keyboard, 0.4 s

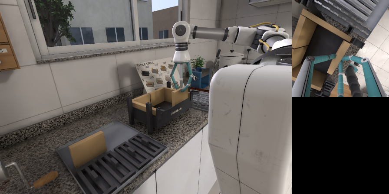R 172 262 758, 1 100 -3, 70 -3 -72, 13, tips 0 -22 199, 6 5 196, -7 5 196. Base. Camera 421, -2 35 94, 100 7 0

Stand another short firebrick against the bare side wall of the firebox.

> d4 f26 x13
